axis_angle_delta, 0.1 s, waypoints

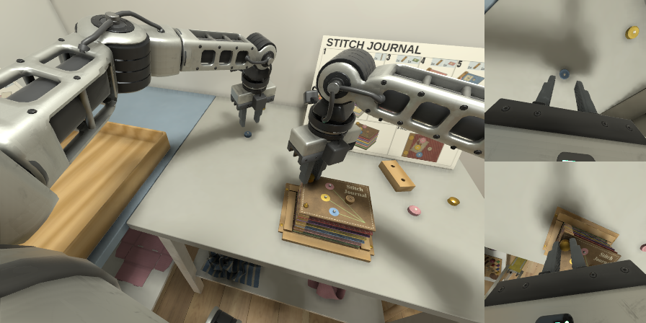R 432 27 103, 0 0 -100, 72 -69 0, 19. L 608 243 66, 12 13 -98, 78 -63 1, 38. Base. Head 25 46. Camera 113 34 439, 63 30 -72, 43 -90 0

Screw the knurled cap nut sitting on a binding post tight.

right position: 0.0 0.0 0.0; rotation: 0.00 0.00 -1.00 27.5; gripper: 1.1
left position: 0.0 0.0 0.1
base: 0.0 0.0 0.0
head: -0.7 -0.2
